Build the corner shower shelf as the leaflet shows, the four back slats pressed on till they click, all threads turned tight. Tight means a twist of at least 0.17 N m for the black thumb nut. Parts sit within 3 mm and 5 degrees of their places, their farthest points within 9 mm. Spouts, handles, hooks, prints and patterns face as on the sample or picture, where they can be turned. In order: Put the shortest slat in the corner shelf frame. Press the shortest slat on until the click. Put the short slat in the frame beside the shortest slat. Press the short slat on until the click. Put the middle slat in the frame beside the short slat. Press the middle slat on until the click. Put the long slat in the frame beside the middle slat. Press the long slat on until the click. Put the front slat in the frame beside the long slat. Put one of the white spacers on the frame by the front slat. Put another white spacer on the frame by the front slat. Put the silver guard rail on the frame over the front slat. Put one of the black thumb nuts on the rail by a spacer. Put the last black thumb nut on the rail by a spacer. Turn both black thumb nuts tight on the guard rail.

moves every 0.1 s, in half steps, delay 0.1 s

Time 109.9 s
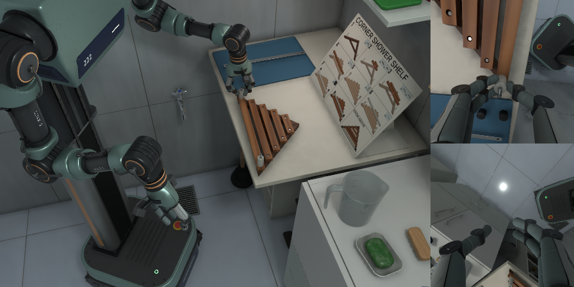C549 R467730390521597487425525561036t500473645i512526647m488526647e384703421 L514756540505600502403505476009t500513645i512486646m488488647e438693572

Lt500502500i500498500m500498500
L497496500500502500500t500503500i500497500m500497500
L497478500500506500500t500504500i500496500m500496500
L498458501500510500500t500504500i500496500m500496500
L500442507500520500500i500498500m500496500
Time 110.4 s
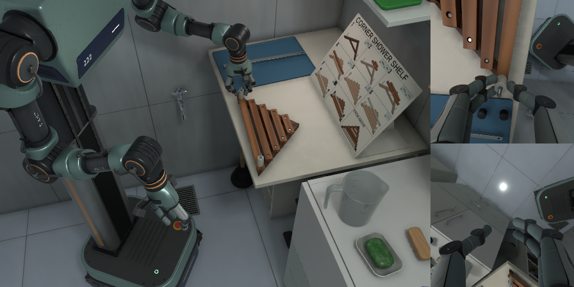C549 R467730390521597487425525561036t500473645i512526647m488526647e385703421 L514754540505600502402505478017t500517646i512483647m488484647e439692574

L505436516498532501500i500499500
L512452533498538501500t500501500
L520474550501538502500
L524494557501538502500
L524504557500538500500
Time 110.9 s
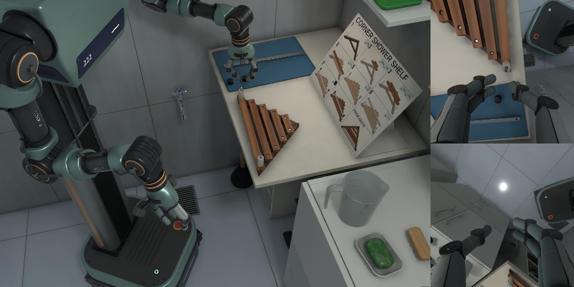C549 R467730390521597487425525561036t500473645i512526647m488526647e384703421 L517743548504600500400504508021t500520646i512482647m488481647e446680588

L522508553498538501500
L522508553500538500500
L524510552500538500500
L521510549500536500500
L521508549500538500500
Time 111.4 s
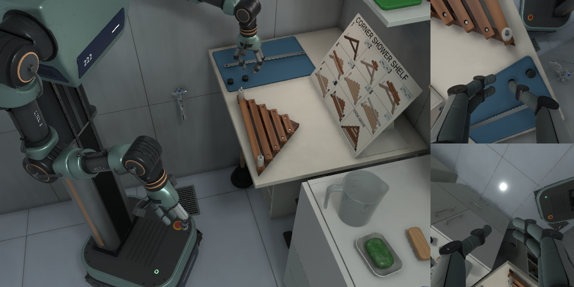C549 R467730390521597487425525561036t500473645i512526647m488526647e384703421 L524746562503600498409503542021t500520646i512482647m488481647e450672594

L521508552500538500500
L521508552502538499500
L520508550503538500500
L521508549503538500500
L522508551500538500500
